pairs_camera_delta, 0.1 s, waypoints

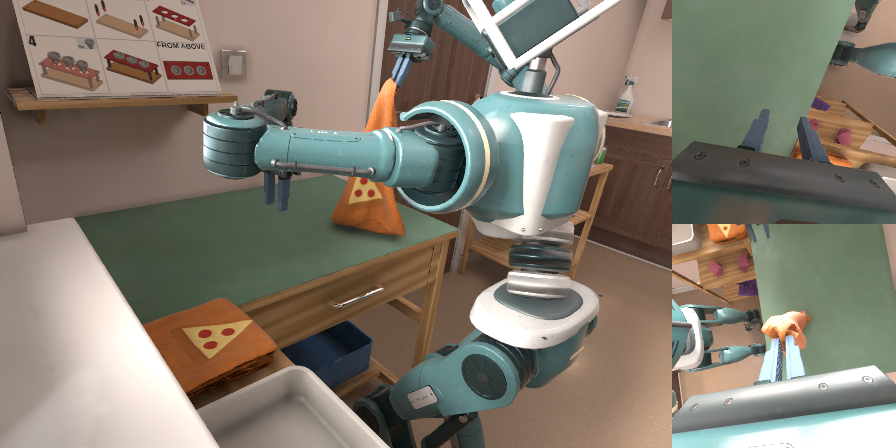R 159 -373 1146, -40 92 6, -67 -33 67, 7. L -133 -49 970, -8 92 38, 66 33 -67, 40. Base. Camera 516, 7 -92 -39

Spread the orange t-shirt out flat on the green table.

R: position x=-20 y=-14 z=-17 rotation rx=-0.3 ry=-0.2 rz=+0.4 grip=+1 | L: position x=+0 y=+0 z=+1 | base forward=+0 left=+0 turn_left=+0.0
